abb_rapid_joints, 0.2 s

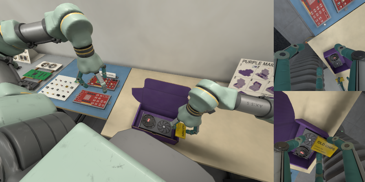R joints 84 21 -90 123 -132 111 55, 364 -40 162, 0 -1 -100, -98 -19 0, 60, tips 0 -51 147, 31 14 149, -26 14 148. L joints 142 80 -120 137 -111 122 26, 288 364 306, 0 0 -100, 98 21 0, 93, tips 0 54 146, 47 -27 147, -47 -27 146. Torso joints 449. Base. Head 31 49. Camera 92 42 641, 56 33 -76, 51 -86 0
T_ROB_R: MoveAbsJ [84.2,20.9,-90.3,123.3,-132.1,111.3,54.9], vmax, fine, tool0;
T_ROB_R: g_MoveTo 60.0;
T_ROB_R: Set_thumb [0.0,-50.7,146.8];
T_ROB_R: Set_index [31.1,13.9,149.0];
T_ROB_R: Set_middle [-25.5,13.9,148.3];
T_ROB_L: MoveAbsJ [141.6,80.2,-120.2,136.8,-111.3,121.7,25.8], vmax, fine, tool0;
T_ROB_L: g_MoveTo 92.6;
T_ROB_L: Set_thumb [0.0,54.5,146.3];
T_ROB_L: Set_index [46.9,-26.6,146.9];
T_ROB_L: Set_middle [-47.3,-27.2,146.3];
Set_torso [448.6];
Set_base [0.0,0.0,0.0];
Set_head [30.6,49.1];

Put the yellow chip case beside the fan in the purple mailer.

T_ROB_R: MoveAbsJ [81.0,12.3,-92.5,112.0,-134.6,108.3,53.9], vmax, fine, tool0;
T_ROB_R: g_MoveTo 45.2;
T_ROB_R: Set_thumb [0.0,-50.8,146.6];
T_ROB_R: Set_index [22.9,12.5,147.2];
T_ROB_R: Set_middle [-17.6,13.5,146.2];
T_ROB_L: MoveAbsJ [141.6,80.2,-120.2,136.9,-111.2,121.7,26.0], vmax, fine, tool0;
T_ROB_L: g_MoveTo 92.2;
T_ROB_L: Set_thumb [0.0,54.7,146.2];
T_ROB_L: Set_index [46.4,-26.1,146.3];
T_ROB_L: Set_middle [-46.6,-27.3,146.1];
Set_base [-0.1,0.0,0.0];
